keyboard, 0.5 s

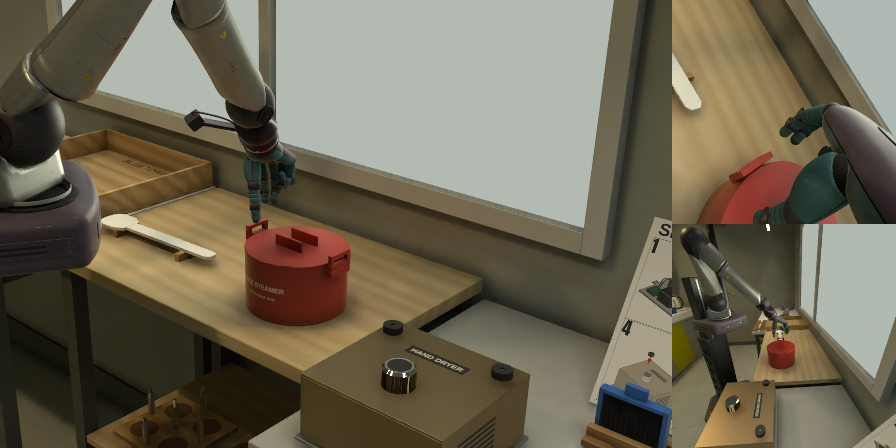R -113 573 1516, 2 100 -2, 18 2 98, 80, tips 15 -1 125, 24 94 125, 6 94 125, -10 40 66, -21 39 59. Base. Camera 735, 1 37 93, 100 -2 0

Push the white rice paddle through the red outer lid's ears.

> a45 f6 w37 q21 j1
